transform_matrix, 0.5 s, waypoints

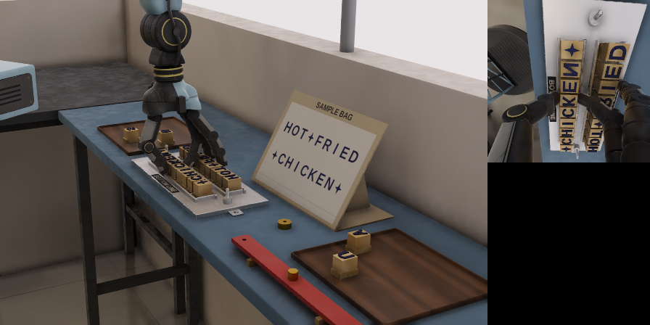R 463 -199 42, 0 -5 -100, 85 -53 2, 25, tips 0 -26 175, 30 95 176, 0 23 178, -30 95 176. Camera -701 -1039 535, 82 47 -33, 50 -87 0
matrix: 0.532 0.847 -0.004 0.463 0.845 -0.532 -0.052 -0.199 -0.046 0.024 -0.999 0.042; gripper: 0.025; thumb: 0.000 -0.026 0.175; index: 0.030 0.095 0.176; middle: 0.000 0.023 0.178; ring: -0.030 0.095 0.176

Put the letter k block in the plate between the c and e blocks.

matrix: 0.533 0.846 -0.008 0.463 0.845 -0.532 -0.051 -0.199 -0.048 0.021 -0.999 0.042; gripper: 0.033; thumb: 0.000 -0.030 0.176; index: 0.030 0.094 0.177; middle: 0.000 0.027 0.178; ring: -0.030 0.094 0.176
